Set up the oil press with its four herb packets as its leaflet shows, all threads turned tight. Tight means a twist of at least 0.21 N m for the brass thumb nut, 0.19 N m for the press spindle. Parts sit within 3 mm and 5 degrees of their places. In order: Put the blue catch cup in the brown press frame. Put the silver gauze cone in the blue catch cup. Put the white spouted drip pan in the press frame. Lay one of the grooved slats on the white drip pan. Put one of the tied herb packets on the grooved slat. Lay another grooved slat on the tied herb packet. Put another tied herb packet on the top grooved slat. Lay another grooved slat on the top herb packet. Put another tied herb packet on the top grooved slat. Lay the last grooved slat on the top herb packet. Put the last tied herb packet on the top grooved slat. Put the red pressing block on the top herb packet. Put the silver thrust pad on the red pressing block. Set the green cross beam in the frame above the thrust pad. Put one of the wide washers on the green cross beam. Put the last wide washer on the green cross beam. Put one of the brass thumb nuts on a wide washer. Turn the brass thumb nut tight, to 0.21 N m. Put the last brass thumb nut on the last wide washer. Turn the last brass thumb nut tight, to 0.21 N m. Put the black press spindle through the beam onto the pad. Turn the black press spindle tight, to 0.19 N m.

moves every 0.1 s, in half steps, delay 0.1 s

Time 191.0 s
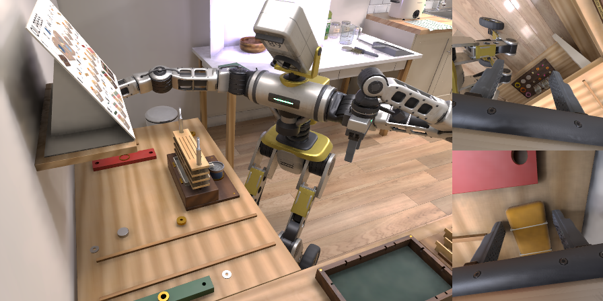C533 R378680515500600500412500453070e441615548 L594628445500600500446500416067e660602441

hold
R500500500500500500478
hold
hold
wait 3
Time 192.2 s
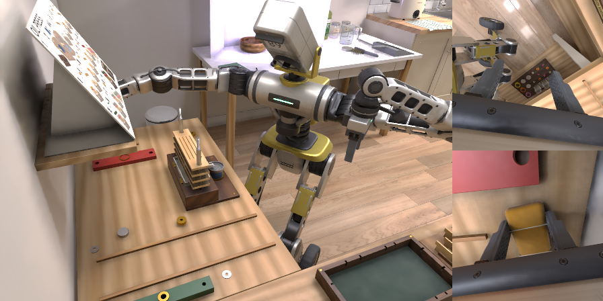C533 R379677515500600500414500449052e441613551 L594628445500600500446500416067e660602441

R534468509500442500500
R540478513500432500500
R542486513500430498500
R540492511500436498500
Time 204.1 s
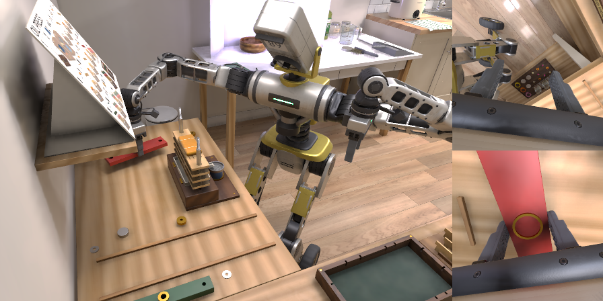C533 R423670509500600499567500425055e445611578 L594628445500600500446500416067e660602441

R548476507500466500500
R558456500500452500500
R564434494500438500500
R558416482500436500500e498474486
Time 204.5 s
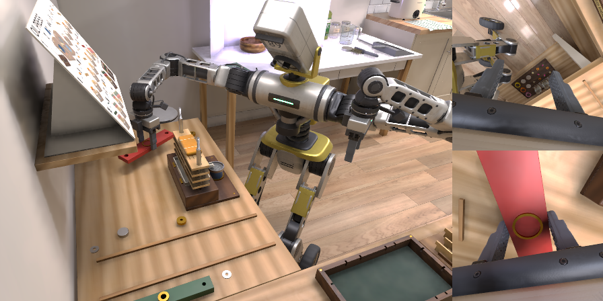C533 R434663510500600500587500450055e447611581 L594628445500600500446500416067e660602441

R543406475500440498500e495458472
R527410469502448498500
R517424472500460500500
R509444478500472500500
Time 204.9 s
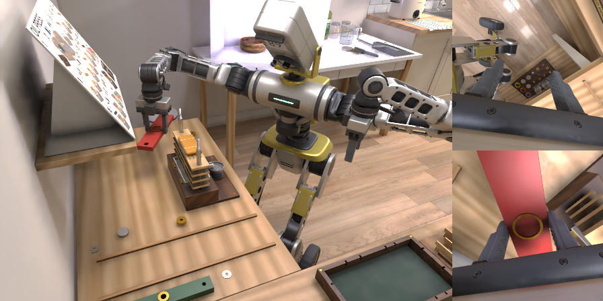C533 R442644504500600500600500490055e446603574 L594628445500600500446500416067e660602441

R504458482500482500500
R505450476500478500500
R511434468500472500500
R521418457500466500500
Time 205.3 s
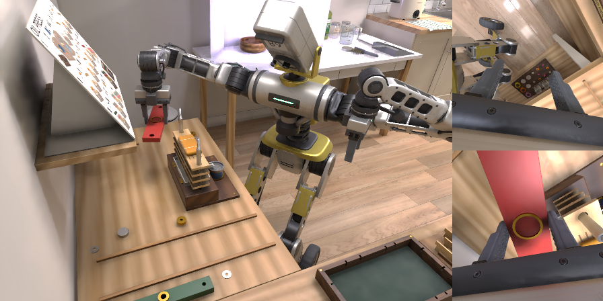C533 R443635500500600500600500506055e445599570 L594628445500600500446500416067e660602441

R531414449500464500500e512442442
R544422443500468500500
R556434442500476500500e522444441
R555456453498486500500e525450455
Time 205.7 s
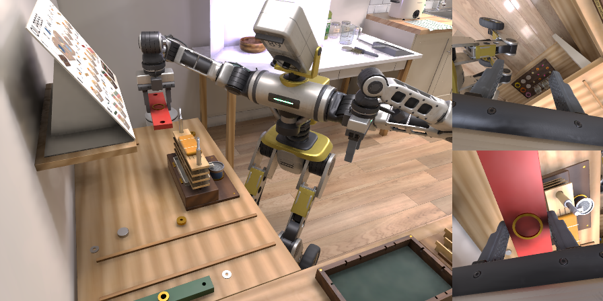C533 R452615488500600500595500533055e449584554 L594628445500600500446500416067e660602441

R547474465498494500500e521462469
R539486473
R537492473
R551496465500500500500
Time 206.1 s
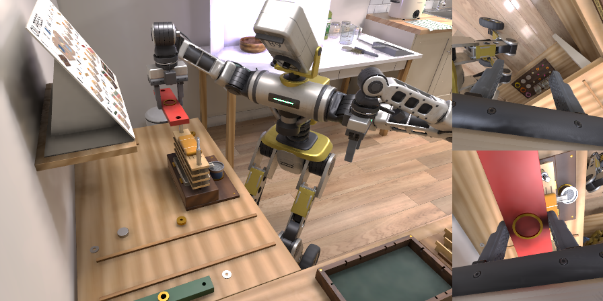C533 R461610481500600500593500537055e452579549 L594628445500600500446500416067e660602441

R565498456
R557508464
R535518477
R514516492
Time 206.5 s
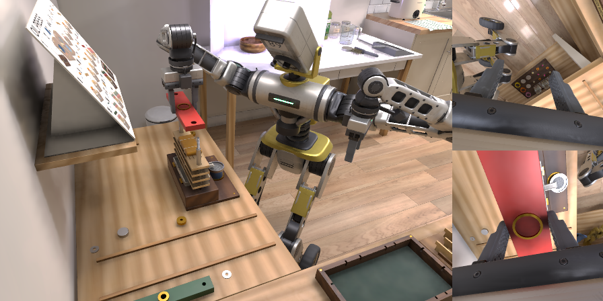C533 R474611473500600500593500537055e456576540 L594628445500600500446500416067e660602441

hold
hold
R500498500
R500500500
R500510500
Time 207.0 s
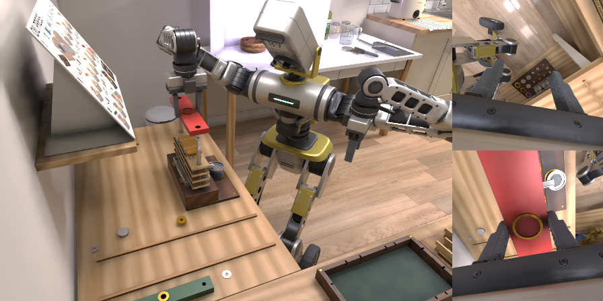C533 R474612472500600500593500537055e455576539 L594628445500600500446500416067e660602441

R500522502
R498526502
R498526500e496504504
R500534500500498500500e496506504
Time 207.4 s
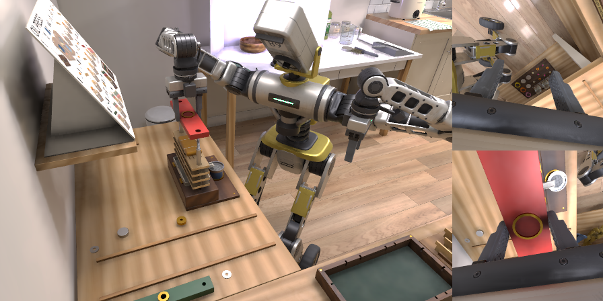C533 R474617472500600500593500537055e454578540 L594628445500600500446500416067e660602441

R502540500
R500540500
R500534500
R500532500
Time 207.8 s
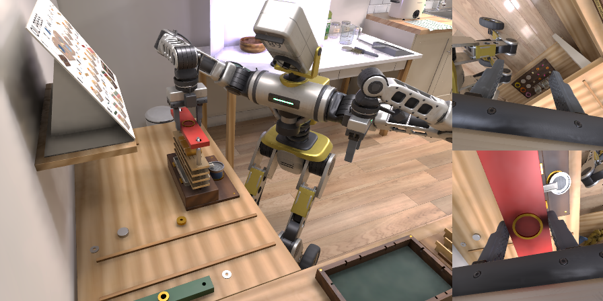C533 R474625472500600500593500538055e452581541 L594628445500600500446500416067e660602441

R500532500
R500536500
R500538500
R500530500
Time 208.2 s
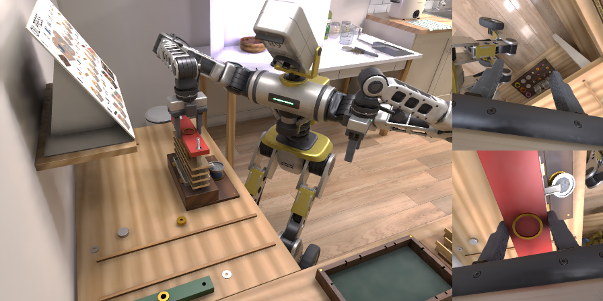C533 R474633472500600500593500538055e451584541 L594628445500600500446500416067e660602441

R500518500
R500508500
hold
hold
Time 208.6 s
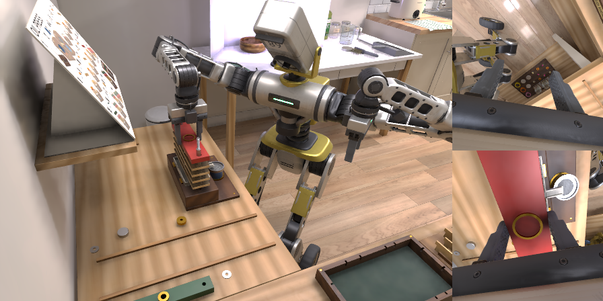C533 R474637472500600500593500538055e450585540 L594628445500600500446500416067e660602441

hold
R502498500500500500511
hold
hold
hold
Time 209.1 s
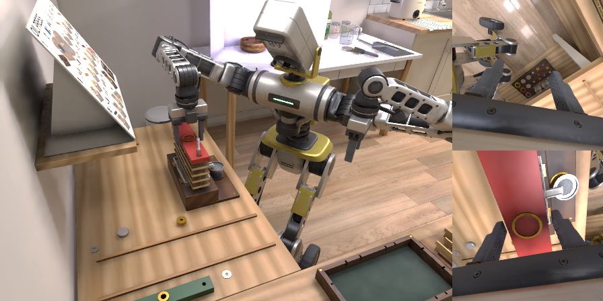C533 R475637472500600500593500538066e450585540 L594628445500600500446500416067e660602441

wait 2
R500484500
R500470500
R498466500
R498468502e508484502
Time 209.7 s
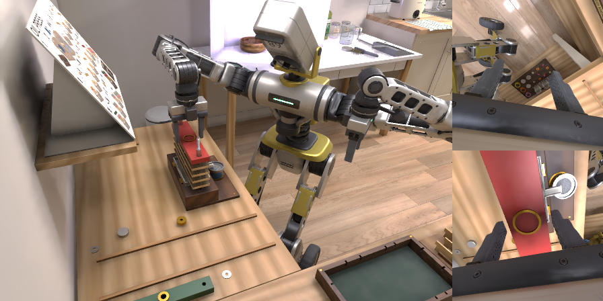C533 R475632472500600500593500538066e451583541 L594628445500600500446500416067e660602441

R494464502e508482504
R490458504
R488462504
R486466504
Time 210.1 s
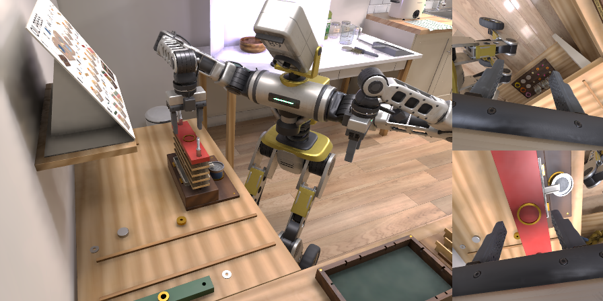C533 R473624473500600500593500538066e452580542 L594628445500600500446500416067e660602441

R484468506
R482466506
R480464509
R478462509
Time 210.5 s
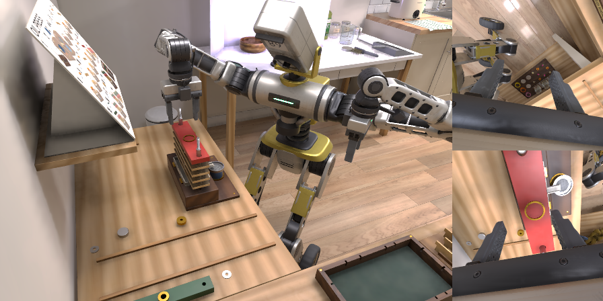C533 R470618474500600500593500538066e453579543 L594628445500600500446500416067e660602441

R478462509
R482468506
R490482504
hold
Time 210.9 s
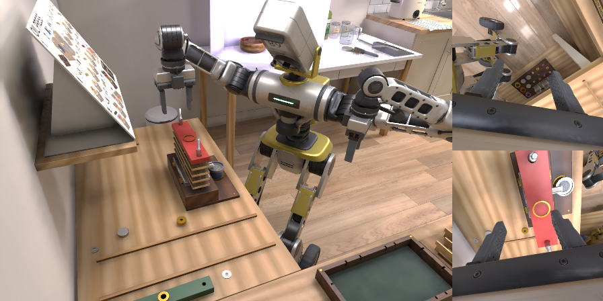C533 R465610476500600500593500538066e454577544 L594628445500600500446500416067e660602441

hold
R500500500
hold
B500500495
B500500486
B500500476
